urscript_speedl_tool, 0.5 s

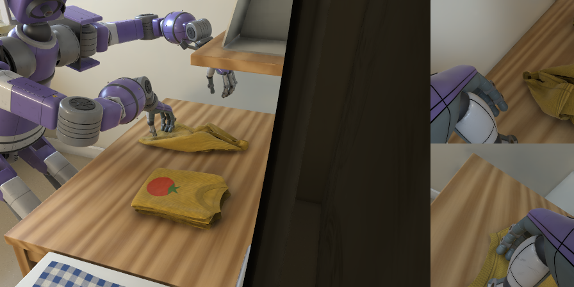R -179 577 1111, 1 100 2, 51 -2 86, 36, tips 15 21 124, 21 72 125, 4 72 125, -13 73 122. L 26 450 1176, 0 100 0, -80 0 60, 36, tips 15 -21 124, 21 -72 125, 4 -73 125, -13 -73 122. Base. Camera 592, 2 49 87, 100 -3 0

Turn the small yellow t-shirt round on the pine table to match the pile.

speedl(in_tool([0.049, -0.005, 0.000, 0.00, 0.00, -0.20]), a=5) # right
rq_move(157) # right
set_thumb([0.004, -0.002, 0.001]) # right
set_index([0.000, 0.000, 0.000]) # right
set_middle([0.000, 0.000, 0.000]) # right
set_ring([0.000, 0.000, 0.000]) # right
speedl(in_tool([0.000, 0.000, 0.000, 0.00, 0.00, 0.00]), a=5) # left
rq_move(157) # left
set_thumb([0.000, 0.000, 0.000]) # left
set_index([0.000, 0.000, 0.000]) # left
set_middle([0.000, 0.000, 0.000]) # left
set_ring([0.000, 0.000, 0.000]) # left
set_base([0.000, 0.000, 0.000])
